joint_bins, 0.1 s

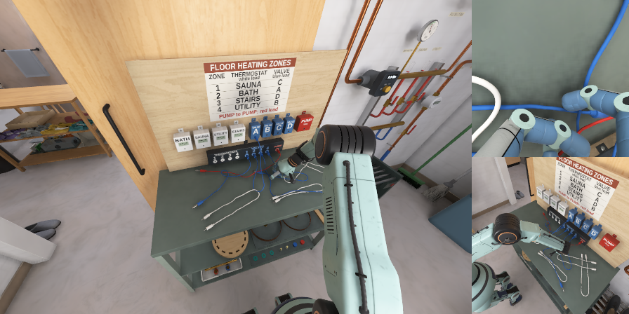R joints 29 49 81 42 47 -111, 565 -197 0, 27 35 -90, 55 71 45, 32, tips 0 28 102, 19 11 133, -19 11 132. Torso joints 277. Base. Camera 53 186 685, 72 -21 -66, -28 -96 0

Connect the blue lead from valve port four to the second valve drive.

128 128 128 128 128 128 41 128 128 128 125 126 128 131 126 128 128 128 128 128
